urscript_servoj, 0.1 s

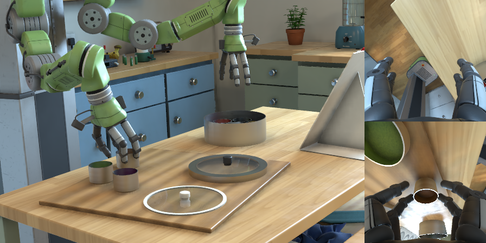R joints 31 -27 59 75 146 139 -53, 410 -306 47, 12 28 -95, -90 43 1, 60, tips 18 -38 139, 18 38 139, -18 34 148, -18 -32 148. L joints 25 -24 81 56 117 151 -134, 432 360 128, -1 0 -100, 69 -73 0, 126, tips 18 74 147, 18 -74 147, -18 -74 147, -18 74 147. Torso joints 779. Base. Camera 1224 -1503 446, -46 86 -22, 89 46 -5
servoj([0.5408, -0.4634, 1.0247, 1.3086, 2.5410, 2.4255, -0.9265]) # right
rq_move(133) # right
set_thumb([0.018, -0.038, 0.139]) # right
set_index([0.018, 0.038, 0.139]) # right
set_middle([-0.018, 0.034, 0.148]) # right
set_ring([-0.018, -0.032, 0.148]) # right
servoj([0.4325, -0.4173, 1.4159, 0.9845, 2.0506, 2.6296, -2.3350]) # left
rq_move(0) # left
set_thumb([0.018, 0.074, 0.147]) # left
set_index([0.018, -0.074, 0.147]) # left
set_middle([-0.018, -0.074, 0.147]) # left
set_ring([-0.018, 0.074, 0.147]) # left
set_torso([0.779])
set_base([0.000, 0.000, 0.0000])

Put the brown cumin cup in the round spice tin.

servoj([0.5393, -0.4695, 1.0367, 1.3109, 2.5329, 2.4372, -0.9312]) # right
set_middle([-0.018, 0.025, 0.147]) # right
set_ring([-0.018, -0.023, 0.146]) # right
servoj([0.4326, -0.4171, 1.4132, 0.9864, 2.0519, 2.6277, -2.3334]) # left
set_base([0.000, 0.000, 0.0001])
